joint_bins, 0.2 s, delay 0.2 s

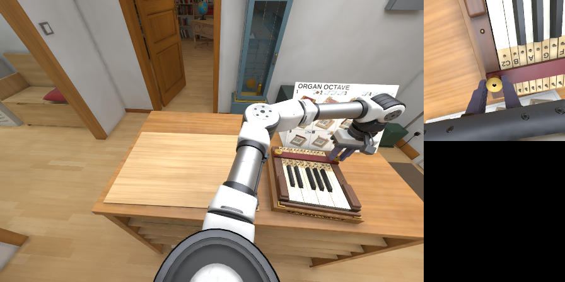R joints 10 97 90 73 83 92 100, 657 -454 989, 0 0 -100, 8 100 0, 27. Torso joints 666. Base. Camera 251 6 1459, 70 5 -71, 7 -100 0

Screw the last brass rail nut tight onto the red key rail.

127 126 126 129 130 128 213 0 128 128 128 128
